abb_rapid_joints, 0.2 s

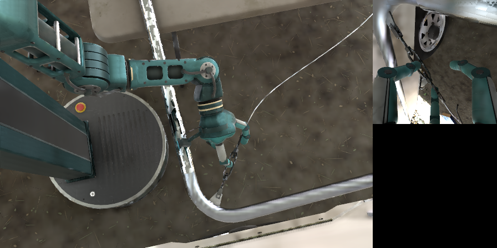R joints 3 6 70 -70 -80 -56, 438 -190 755, 27 -48 -84, 27 87 -41, 72, tips 0 -43 152, 38 22 153, -40 23 152. Torso joints 716. Camera 293 -299 1618, 5 23 -97, 98 -21 0
MoveAbsJ [3.3,5.9,70.5,-69.5,-80.1,-56.2], vmax, fine, tool0;
g_MoveTo 72.3;
Set_thumb [0.0,-42.5,152.0];
Set_index [38.4,22.2,152.6];
Set_middle [-40.3,23.3,152.4];
Set_torso [715.6];

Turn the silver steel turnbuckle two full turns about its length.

MoveAbsJ [3.9,5.0,71.0,-70.4,-76.7,-57.1], vmax, fine, tool0;
Set_thumb [0.0,-44.3,152.7];
Set_index [38.7,21.9,152.6];
Set_middle [-37.9,21.4,152.1];
